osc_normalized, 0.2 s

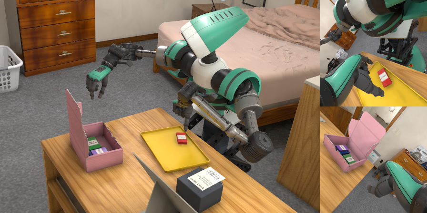R 588 -173 954, 22 10 -97, 93 29 24, 17, tips 15 24 125, 15 69 125, 6 43 74, -10 41 66, -21 39 60. L 338 148 923, -1 1 -100, 56 83 0, 63, tips 15 7 124, 14 -99 125, 6 -43 74, -10 -40 66, -22 -39 59. Base. Camera 1216 1119 1717, -53 -69 -49, -82 57 7

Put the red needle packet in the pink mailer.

[0.000, 0.000, 0.000, 0.000, 0.000, 0.000, 0.64, 0.000, 0.000, 0.000, 0.000, 0.000, 0.000, 0.000, 0.000, 0.000, 0.000, 0.000, 0.000, 0.000, 0.000, 0.000, 0.007, -0.043, -0.251, 0.000, -0.001, 0.054, -0.11, 0.006, -0.050, 0.012, 0.006, 0.050, 0.012, 0.000, 0.000, -0.013, 0.000, -0.001, -0.011, -0.001, -0.006, -0.006, 0.000, 0.000, 0.000]
